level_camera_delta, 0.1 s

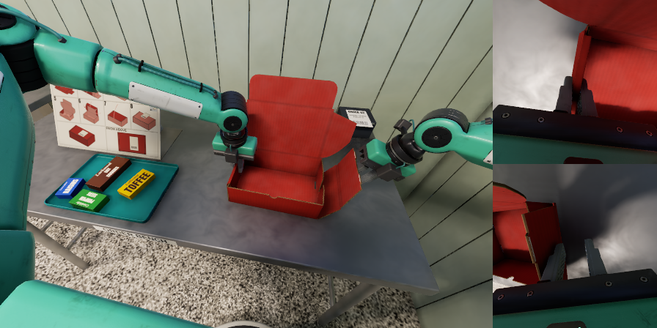R 289 414 371, -37 90 22, 90 41 -15, 30. L -27 445 443, 3 99 14, 97 0 -24, 8. Base. Head 12 44. Camera 499, 0 70 72, 100 0 0

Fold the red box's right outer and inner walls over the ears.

R467487508498501493529 L502505499499500500496 B500500500 E500500
